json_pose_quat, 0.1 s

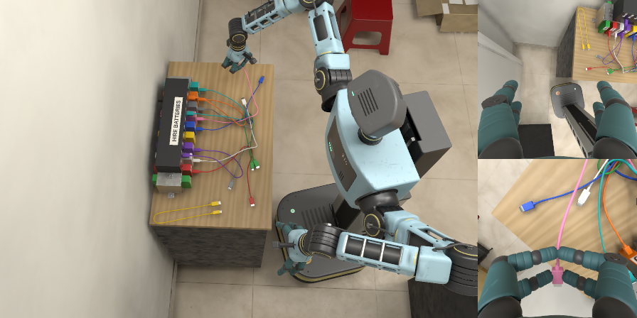R 304 -568 908, 1 -2 -100, 83 56 0, 0, tips 19 -6 108, 19 7 108, -19 14 108, -19 -13 108. L 344 227 1154, 29 -21 -93, -21 -97 15, 112, tips 19 66 131, 19 -66 131, -19 -66 131, -19 66 131. Base. Camera 522 477 2435, -8 -39 -92, -97 22 -1
{"right": {"position": [0.304, -0.568, 0.908], "rotation": [0.010, 0.470, 0.883, -0.007], "gripper": 0.000, "thumb": [0.019, -0.006, 0.108], "index": [0.019, 0.007, 0.108], "middle": [-0.019, 0.014, 0.108], "ring": [-0.019, -0.013, 0.108]}, "left": {"position": [0.344, 0.227, 1.154], "rotation": [0.092, 0.979, -0.093, 0.157], "gripper": 0.112, "thumb": [0.019, 0.066, 0.131], "index": [0.019, -0.066, 0.131], "middle": [-0.019, -0.066, 0.131], "ring": [-0.019, 0.066, 0.131]}, "base": [0.000, 0.000, 0.000]}

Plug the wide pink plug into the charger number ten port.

{"right": {"position": [0.325, -0.536, 0.923], "rotation": [0.013, 0.352, 0.936, -0.005], "thumb": [0.019, -0.001, 0.105], "index": [0.019, -0.001, 0.102], "middle": [-0.019, 0.006, 0.103], "ring": [-0.019, -0.005, 0.103]}}
